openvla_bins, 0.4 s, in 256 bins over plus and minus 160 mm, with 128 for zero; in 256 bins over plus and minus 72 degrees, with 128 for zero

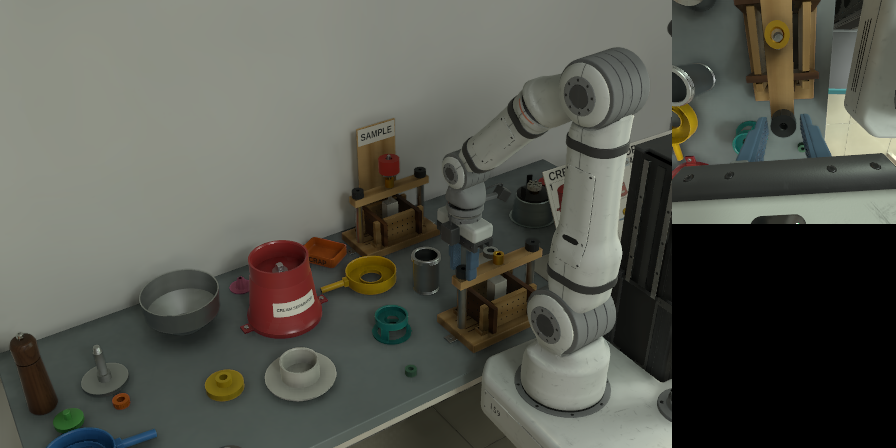R 251 87 1558, 6 85 52, 53 42 -74, 37. Base. Camera 1065, -6 -85 -52

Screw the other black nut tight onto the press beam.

128 128 129 123 56 84 86 128 128 128
